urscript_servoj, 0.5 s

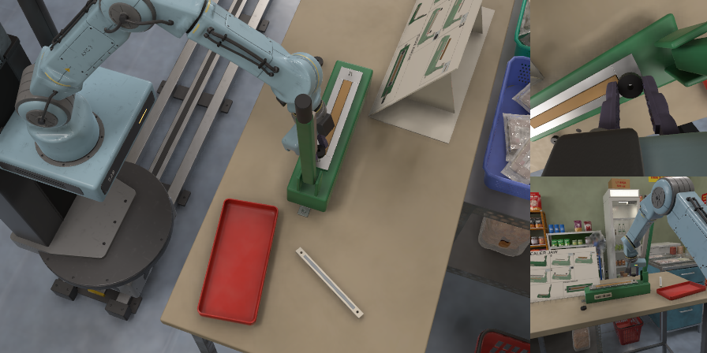R joints -19 34 -12 90 -15 44 18, 660 85 119, 33 -10 -94, -29 -96 0, 26. Torso joints 458. Base. Camera 823 -599 1329, -18 42 -89, 94 34 -3
servoj([-0.3278, 0.5891, -0.2051, 1.5781, -0.2699, 0.7739, 0.3210])
rq_move(162)
set_torso([0.458])
set_base([0.000, 0.000, 0.0000])

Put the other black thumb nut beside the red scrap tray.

servoj([-0.1875, 0.4146, -0.0932, 1.8993, -0.2035, 0.5649, 0.1061])
rq_move(179)
set_base([0.000, 0.000, -0.0001])
